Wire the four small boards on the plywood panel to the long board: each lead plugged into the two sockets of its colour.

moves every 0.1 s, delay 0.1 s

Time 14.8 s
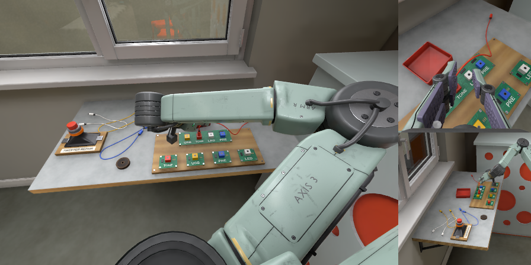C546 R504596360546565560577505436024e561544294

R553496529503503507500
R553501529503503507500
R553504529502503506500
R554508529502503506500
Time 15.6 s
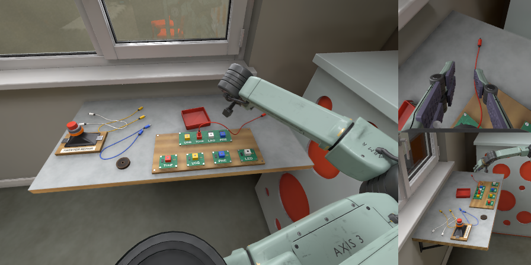C546 R548598384538571560567524430030e577560273

R545527526502503506500
R540529524502503507500
R532529519502503506500
R523526514501502505500
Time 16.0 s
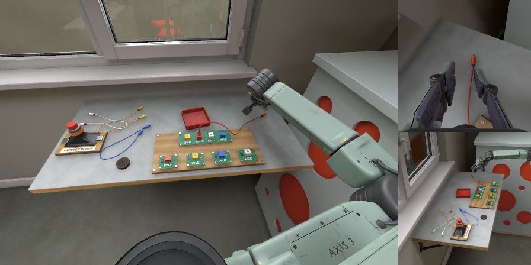C546 R568608396533573560561532428030e578570274

R514521510501501503500
R507514506
R502507503
R500502501500501500500
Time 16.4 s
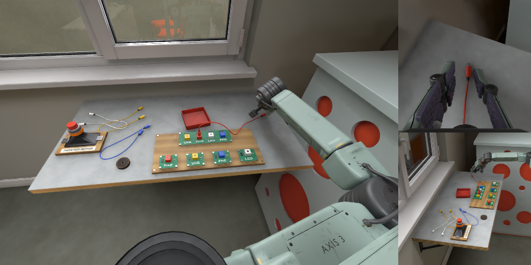C546 R575617400531574560558536427030e578575275

hold
R500500500500500500500
hold
R500501500
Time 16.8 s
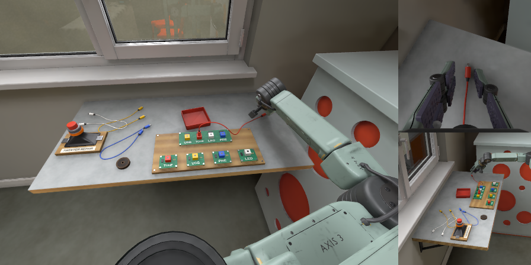C546 R575617400531574560558536426030e578576276

R500507502500502500500
R501515504500504500492
R502519505500504500500
R503517505500503500490
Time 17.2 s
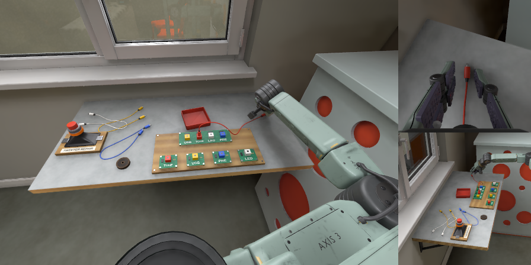C546 R575620401533574559556536425030e577577277

R502513504e498511505
R501509503
hold
R501503501
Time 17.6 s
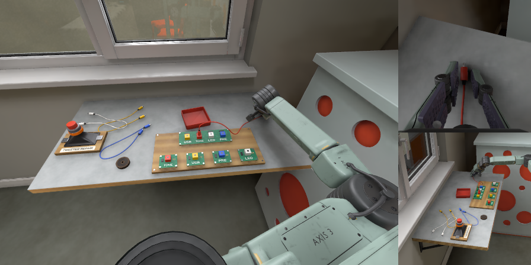C546 R576625403534574558554536423020e577580279

hold
R501503501500500500480
hold
R501504501
hold
